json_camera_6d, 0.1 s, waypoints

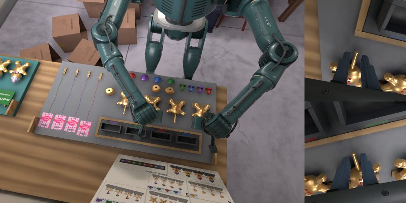R -13 61 724, 4 10 99, -99 -16 6, 20. L 213 97 713, 5 10 99, -99 -15 6, 20. Base. Camera 746, 1 -35 -94
{"right": {"position": [-0.013, 0.061, 0.724], "rotation": [-0.162, 0.982, -0.094, -0.986, -0.157, 0.057], "gripper": 0.020}, "left": {"position": [0.213, 0.097, 0.713], "rotation": [-0.158, 0.983, -0.090, -0.986, -0.152, 0.065], "gripper": 0.020}, "base": [0.000, 0.000, 0.000]}

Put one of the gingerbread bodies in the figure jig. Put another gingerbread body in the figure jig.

{"right": {"position": [-0.013, 0.063, 0.730], "rotation": [-0.159, 0.982, -0.102, -0.986, -0.153, 0.061], "gripper": 0.020}, "left": {"position": [0.213, 0.099, 0.719], "rotation": [-0.169, 0.981, -0.094, -0.984, -0.163, 0.069], "gripper": 0.020}, "base": [0.000, 0.000, 0.001]}
